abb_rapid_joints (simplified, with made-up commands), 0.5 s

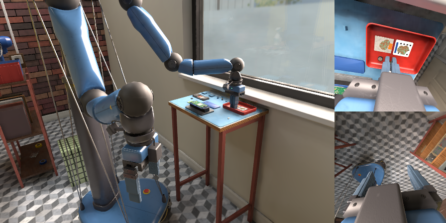R joints 32 16 98 0 -114 -32, 453 -449 111, 0 0 -100, 0 -100 0, 94. L joints 13 26 66 0 -93 41, 579 332 22, 0 0 -100, 82 -58 0, 7. Torso joints 737. Base. Camera 694 -839 495, -37 84 -39, 93 38 -6
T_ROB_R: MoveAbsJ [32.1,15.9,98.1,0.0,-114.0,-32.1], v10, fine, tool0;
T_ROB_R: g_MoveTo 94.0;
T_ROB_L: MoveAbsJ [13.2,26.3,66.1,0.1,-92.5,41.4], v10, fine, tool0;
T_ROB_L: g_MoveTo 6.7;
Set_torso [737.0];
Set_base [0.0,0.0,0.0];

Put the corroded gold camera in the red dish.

T_ROB_L: MoveAbsJ [13.2,26.5,64.8,0.1,-91.4,41.4], v20, fine, tool0;
T_ROB_L: g_MoveTo 21.7;
